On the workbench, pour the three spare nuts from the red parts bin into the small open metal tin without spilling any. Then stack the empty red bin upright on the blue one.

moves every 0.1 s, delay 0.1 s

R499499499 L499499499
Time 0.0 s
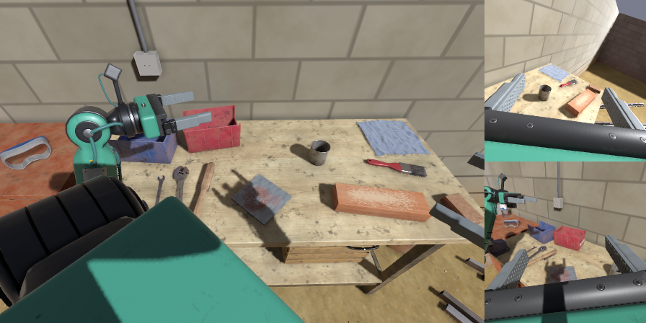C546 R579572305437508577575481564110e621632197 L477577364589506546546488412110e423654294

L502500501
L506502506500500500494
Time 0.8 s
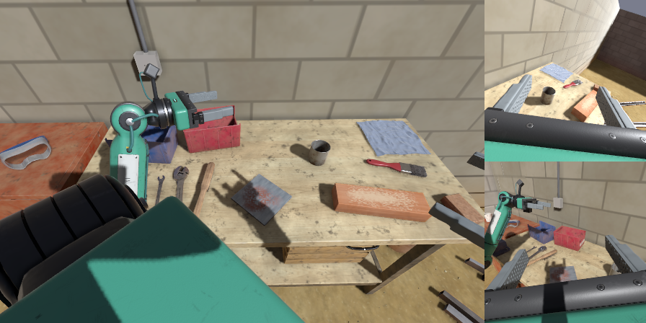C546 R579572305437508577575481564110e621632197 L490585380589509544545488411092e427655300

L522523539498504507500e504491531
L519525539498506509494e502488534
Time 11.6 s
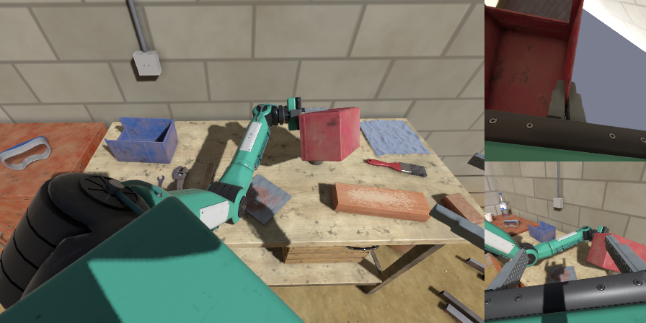C546 R578572304437508577575481564110e621632196 L571620423598481493488418556003e488636338

L489502505496499494500
L492500503497499495500
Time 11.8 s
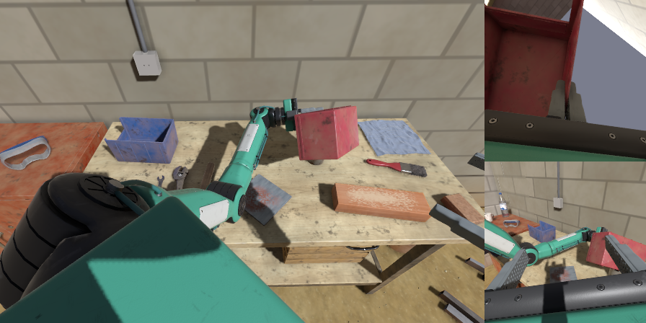C546 R578572304437508577575481564110e621632196 L569621424597476494484420558003e488636338

L495500501498500497500
hold
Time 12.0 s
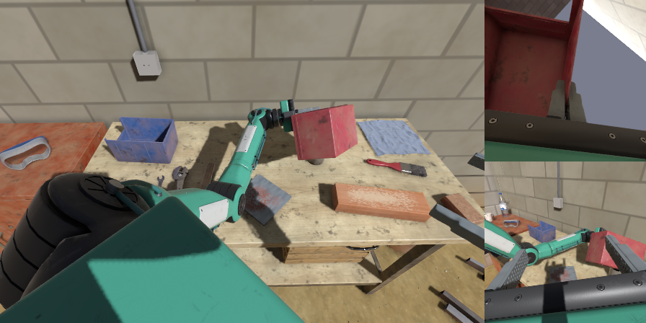C546 R578572304437508577575481564110e621632196 L567622426596473495481422560003e488636338

L499498499499500499500
hold
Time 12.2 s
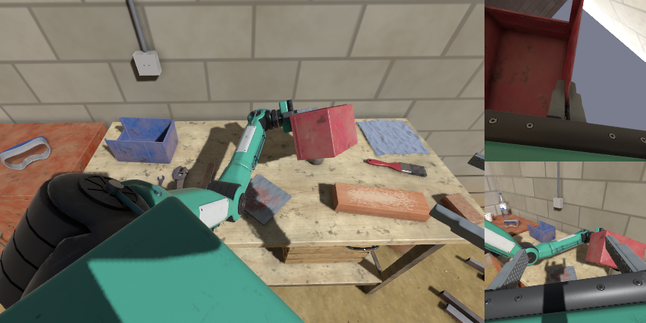C546 R578572304437508577575481564110e621632196 L566622426596472495481423560003e488636339

hold
L499498499
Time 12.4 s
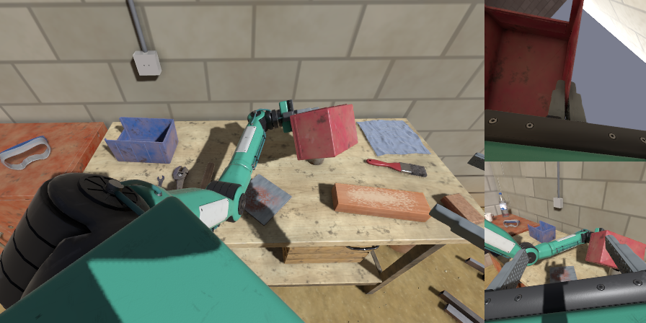C546 R578572304437508577575481564110e621632196 L566622426596471495480423561003e488636338

L499497499
L497492500500500500500
L494486501500500501500
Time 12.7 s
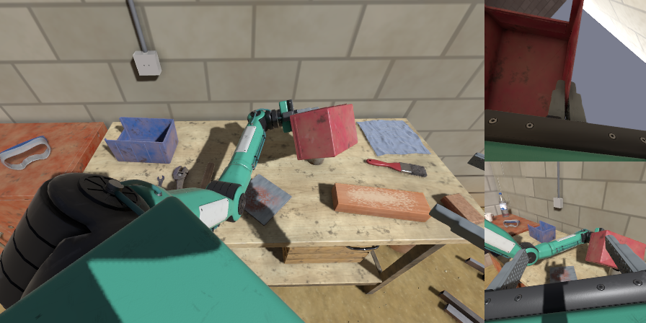C546 R578572304437508577575481564110e621632196 L566621426596471495480423561003e488636339

L484478504499499505500e493499504
L473474508499497508500
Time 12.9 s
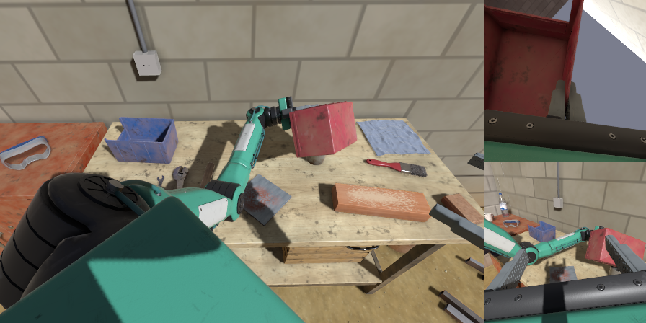C546 R578572304437508577575481564110e620632196 L564617427597475495483422561003e486636339

L463473513499496511500
L459477516498496513500
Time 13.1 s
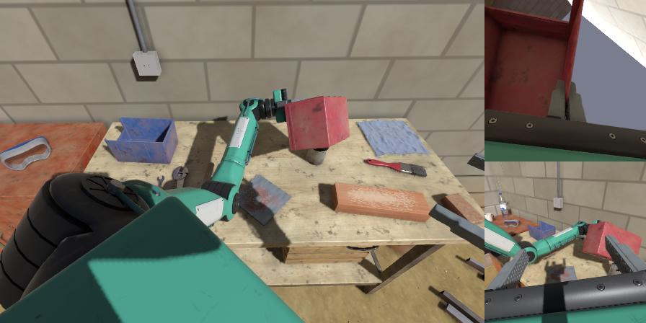C546 R578572304436508577575481564110e620632196 L558613429598481498486422560003e483636339

L457479518498496514500e469491520
L458483519498496515500e470487520
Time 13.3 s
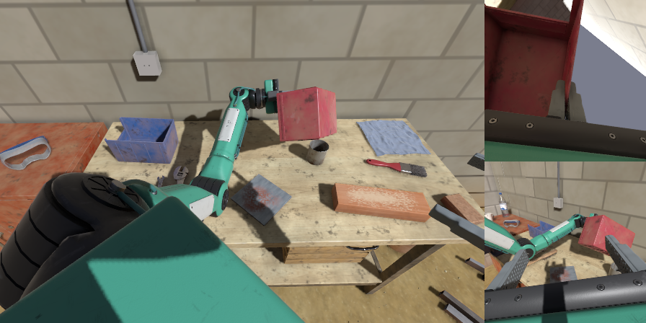C546 R578572304436508577575481564110e621632196 L550608433600491501493421561003e476636343

L459485519498495516500e469484521
L460486519498495516500e469481521
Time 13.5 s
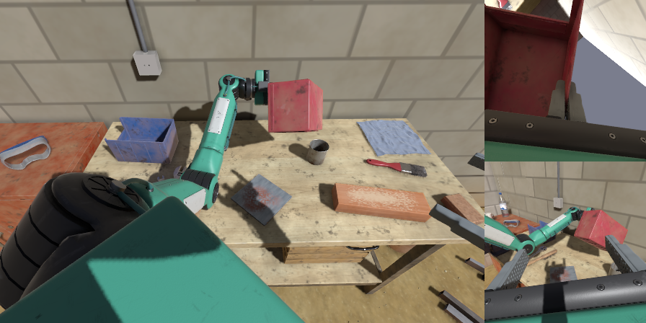C546 R578572304437508577575481564110e621632196 L541605437600503504500422562003e470634346

L459488518497495516500e471479521
L459489518497495516500e472476521
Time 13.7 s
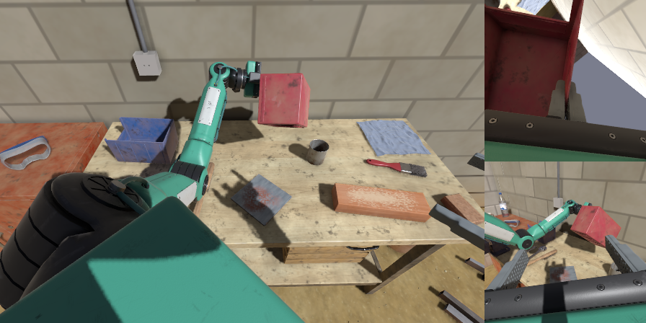C546 R578572304437508577575481564110e621632196 L532603441599515507507423563003e462630350

L459491518497495516500e473474520
L459491519496495516500e476472520
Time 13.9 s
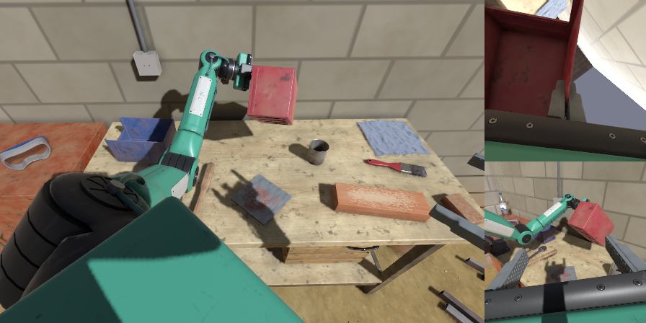C546 R578572304437508577575481564110e621632196 L524601445596528510514426565003e456625354

L459491518496495517500e478470519
L459491517496495517500e479469517
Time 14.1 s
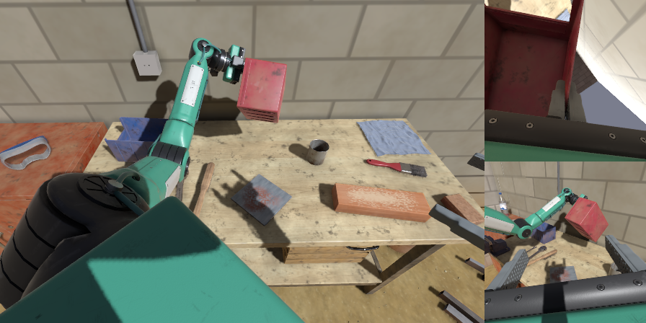C546 R578572304437508577575481564110e621632196 L515599449591540513521430568003e450619358

L458492516496494516500e480469515
L458492515496494516500e484468515
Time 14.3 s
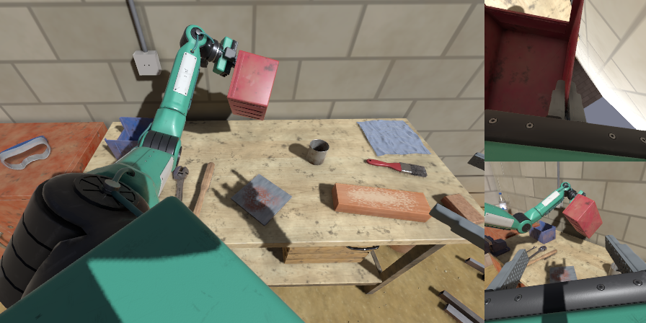C546 R578572304437508577575481564110e621632196 L506598453585551515527435571003e445613362

L458493515496494516500e486468513
L457495514495494516500e489468512
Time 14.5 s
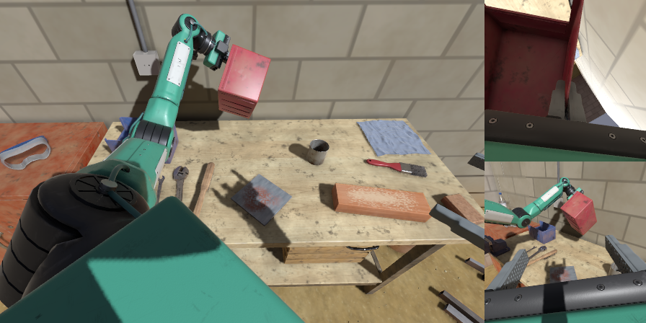C546 R578572304437508577575481564110e621632196 L495597458575564517532442575003e439603366

L457497513495494516500
L457498512495494517500
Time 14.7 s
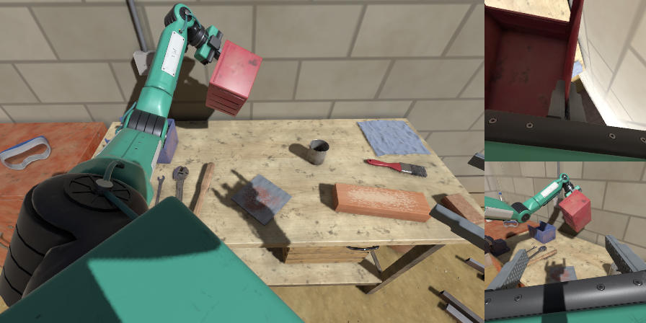C546 R578572304437508577575481564110e621632196 L488597460568571517535447578003e438600367

L457501510496494517500
L457502509496493516500
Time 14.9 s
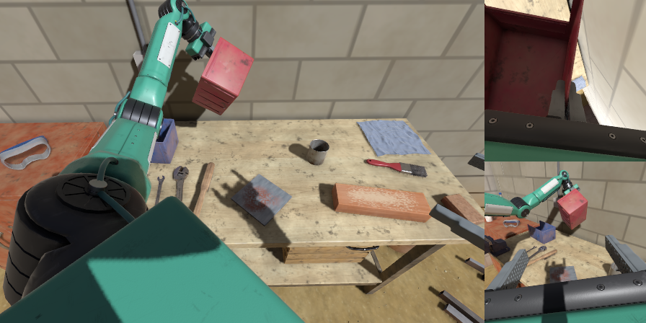C546 R579572304437508577575481564110e621632195 L479597463558580518538455581003e436594369

L457505507496493516500
L456507506495493516500
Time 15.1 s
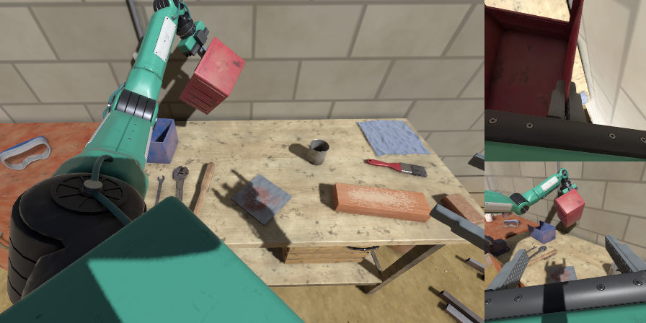C546 R579572304437508577575481564110e621632195 L469598466547586518538462584003e434589370

L457509505496493516500
L457509503496493516500
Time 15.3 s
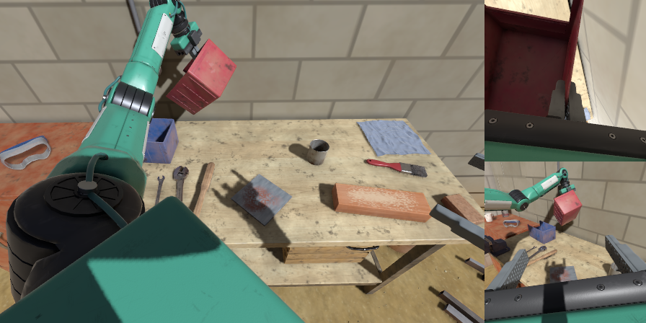C546 R579572304437508577575481564110e621632195 L460601467535592517538469587003e432584371

L457511501496493517500
L456512499496492517500
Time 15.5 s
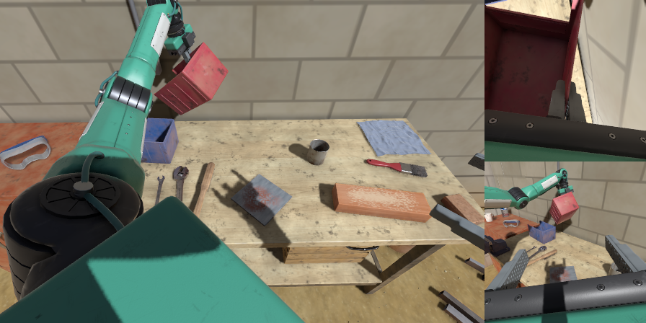C546 R579572304437508577575481564110e621632195 L451603468523596516537476590003e431581371

L457513497497492516500
L457514496497493516500
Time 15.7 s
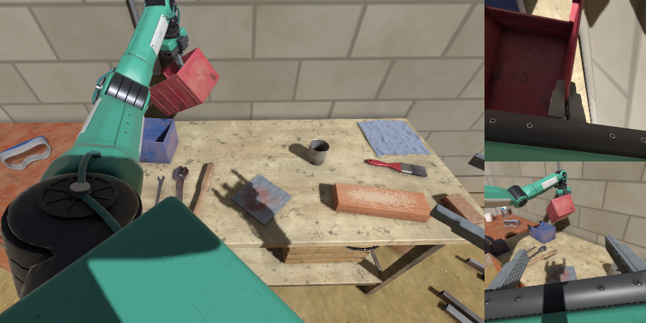C546 R579572304437508577575481564110e621632195 L439607468507599514533485593003e429579371

L456515494498493516500
L457515492498493516500
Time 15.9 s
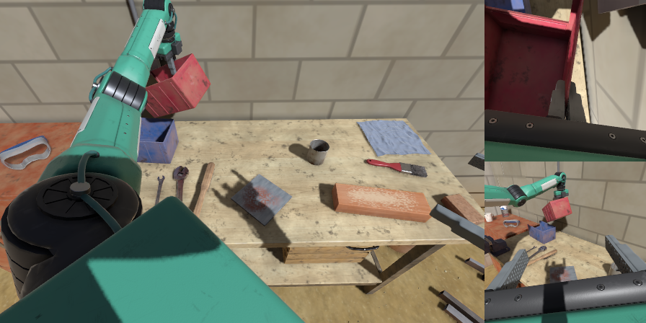C546 R579572304437508577575481564110e621632195 L430611468494599512530490595003e427579370

L457515489498493517500
L456515487498493517500e484500493
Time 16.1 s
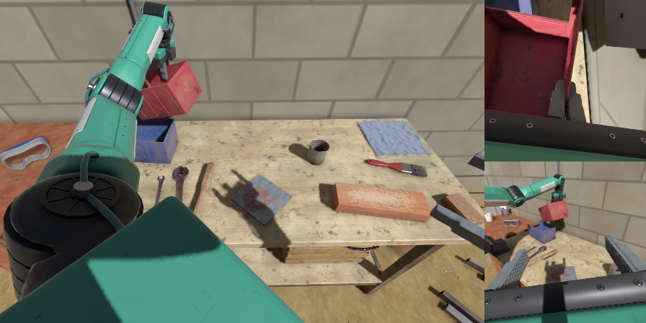C546 R579572304437508577575481564110e621632195 L423614467485598511527493596003e426579370

L456516485499493516500e480501491
L456515483499493515500e480503489
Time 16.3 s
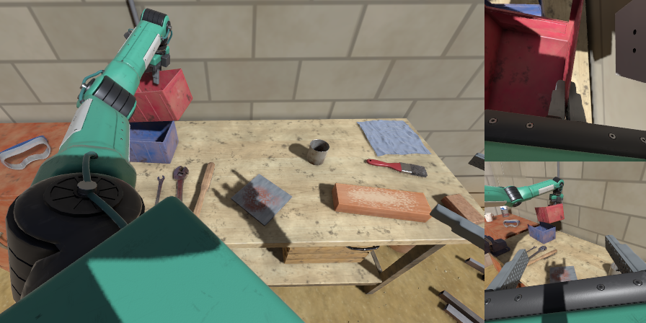C546 R579572304437508577575481564110e621632195 L413618464472595509522498597003e422579368

L461512482499495513500
L468509484499496511500
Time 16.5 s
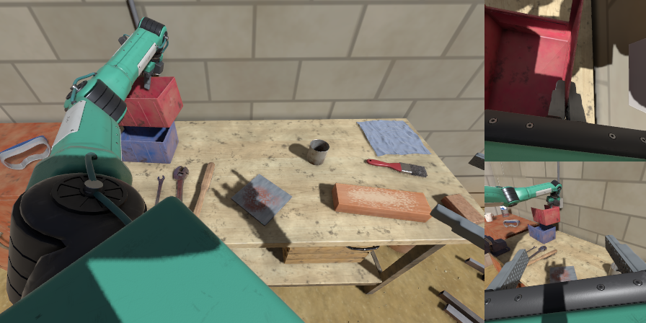C546 R579572304437508577575481564110e622632196 L403622461459591507517500598003e414580364

L479506488500497507500
L489505491500498504500
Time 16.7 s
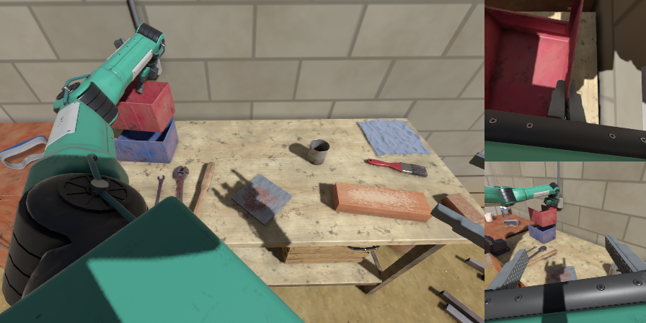C546 R579572304437508577575481564110e622632196 L398623459454589506515501599003e412580363

L495502494
hold
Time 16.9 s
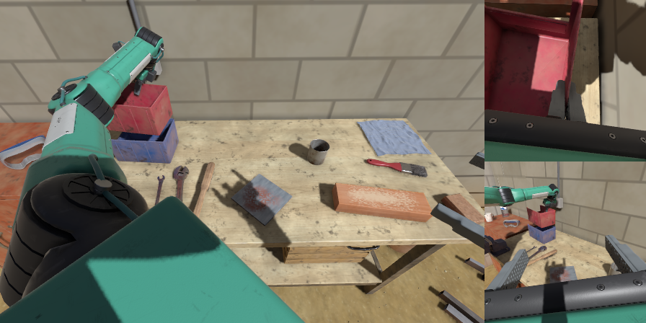C546 R579572304437508577575481564110e622632196 L396624458452588506514501599003e410580362

hold
hold
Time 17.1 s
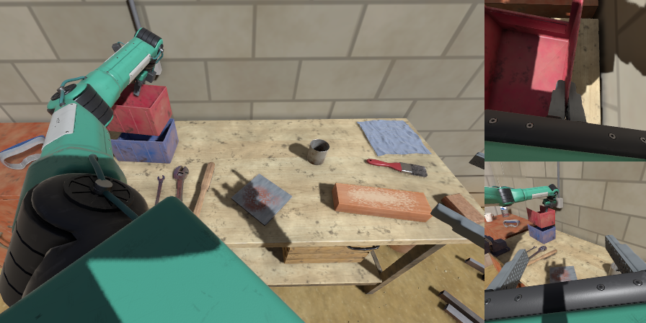C546 R579572304437508577575481564110e622632196 L396625458452588506514501599003e410580362

hold
L501497497499500501500
hold
L500498497
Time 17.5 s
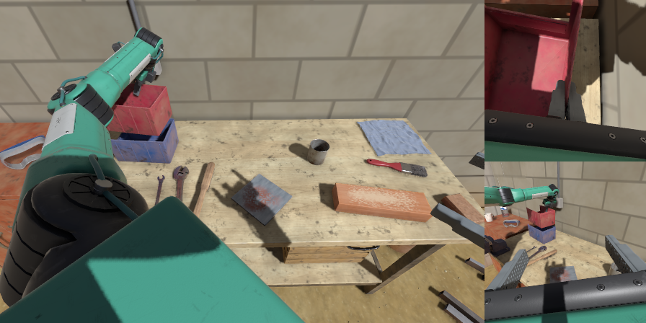C546 R579572304437508577575481564110e622632196 L396625458452588505514502599003e410580362

L500498497
hold
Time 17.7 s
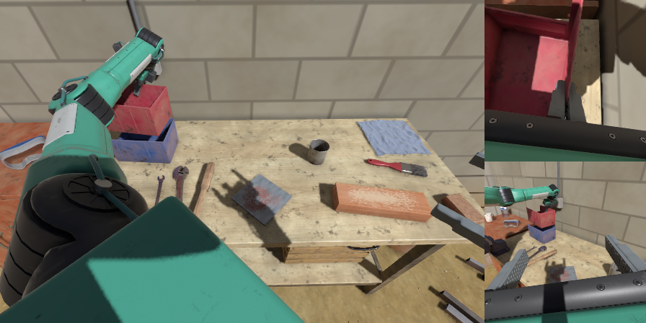C546 R579572304437508577575481564110e622632196 L396625457452587505514502599003e410581362

hold
L500500496
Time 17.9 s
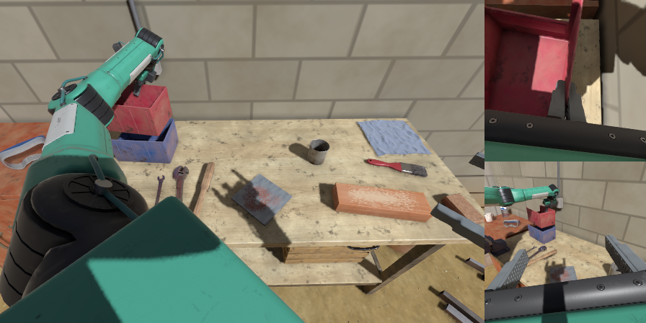C546 R579572304437508577575481564110e622632196 L396625457452587505514502599003e410580362

L500503495
R500499498 L500506493500501499500
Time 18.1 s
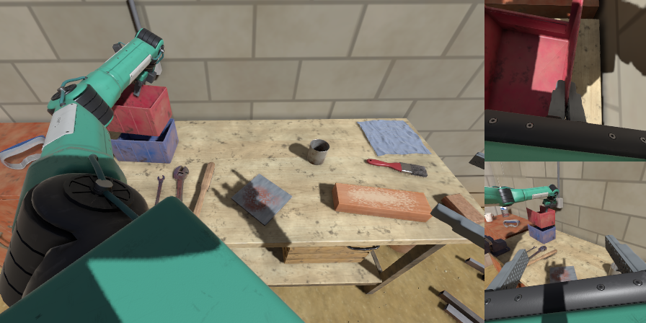C546 R579572304437508577575481564110e622632196 L396625457452587505514502599003e410581362

L500507492
L500506493500501499500
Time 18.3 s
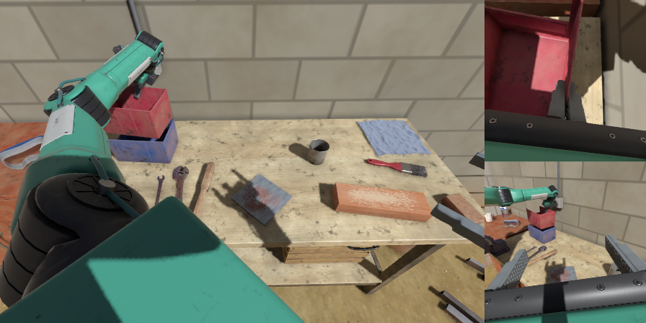C546 R579572304437508577575481564110e621632196 L396627456452588506515501599003e408581361

L501506495
L501505497
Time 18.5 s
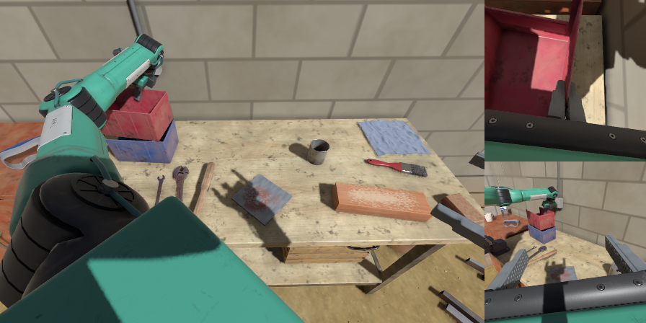C546 R579572304437508577575481564110e622632196 L396629455453588507516501599003e406581360

L500504497
L500501497
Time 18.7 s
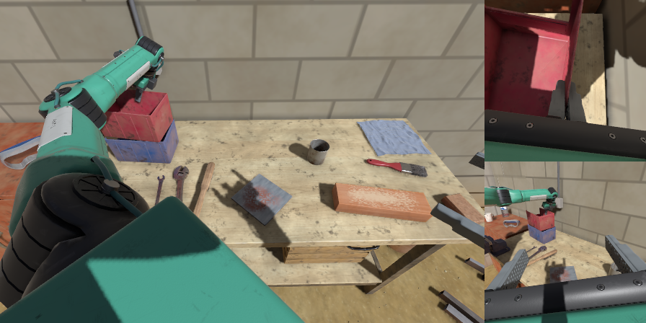C546 R579572304437508577575481564110e622632196 L397630455453588507516501599003e406581360

L500500497
hold
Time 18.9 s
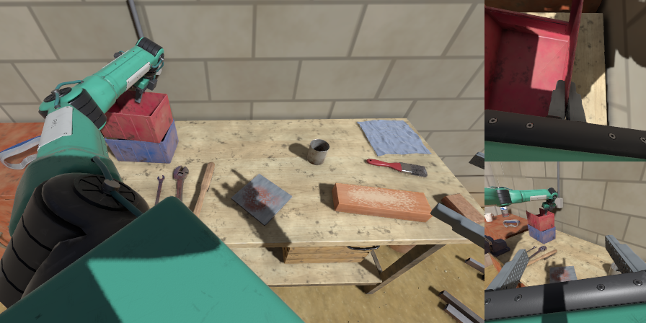C546 R579572304437508577575481564110e622632196 L396631455453588507516501599003e406581359

hold
hold
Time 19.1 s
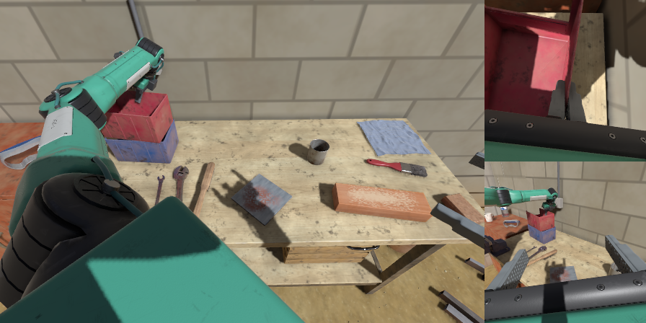C546 R579572304437508577575481564110e622632196 L396631455453588507516501599003e406581360

L500500498500500500517
hold
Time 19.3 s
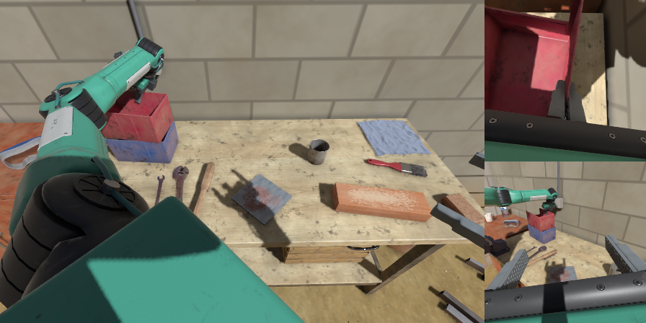C546 R579572304437508577575481564110e622632196 L396631455453588507516501599005e406581360

L500499498
hold
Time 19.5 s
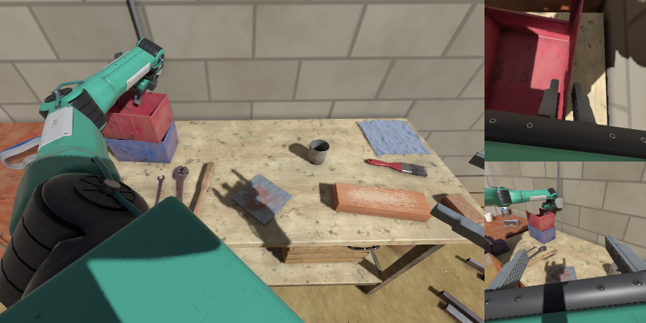C546 R579572304437508577575481564110e622632196 L396631455453588507516501599020e406582359

L501497498500500500515
L503492497
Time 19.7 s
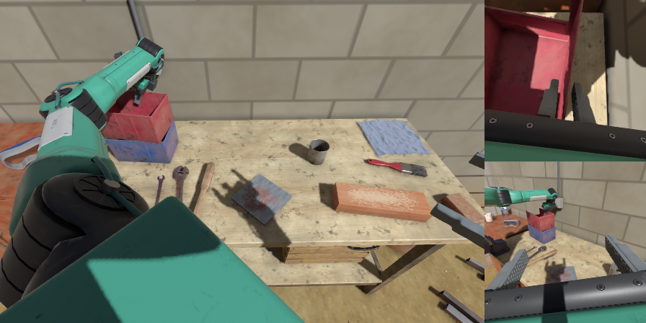C546 R579572304437508577575481564110e622632196 L396631455453588506516501599030e406582359

L507485496500500500512
L513474493
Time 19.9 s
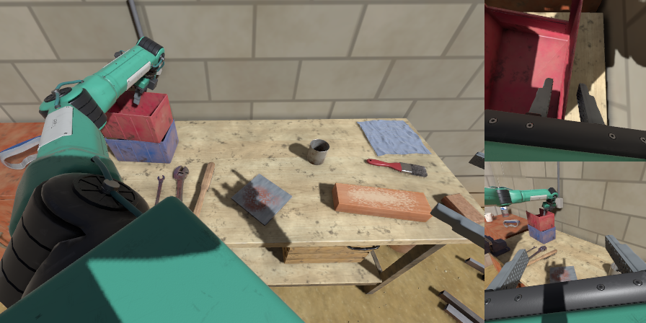C546 R579572304437508577575481564110e622632196 L397630455453588506516501599045e406581360

L518464490501500500511
L520458486
